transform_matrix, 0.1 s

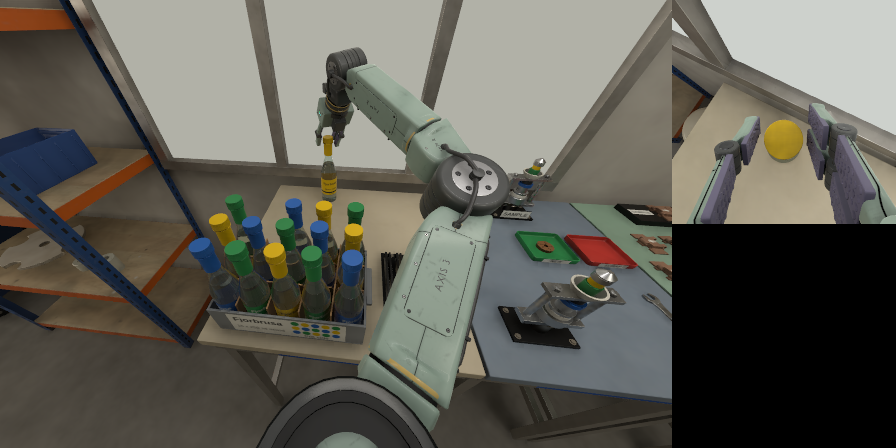R 942 111 229, 51 26 -82, 45 -89 0, 46. Base. Head 6 42. Camera 239 9 506, 74 8 -67, 11 -99 0
matrix: 0.731 0.449 0.514 0.942 0.367 -0.893 0.259 0.111 0.575 -0.001 -0.818 0.229; gripper: 0.046
base: 0.000 0.000 0.000
head: 0.106 0.735

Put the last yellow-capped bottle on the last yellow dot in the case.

matrix: 0.731 0.450 0.512 0.942 0.368 -0.893 0.260 0.111 0.574 -0.001 -0.819 0.220
head: 0.104 0.734
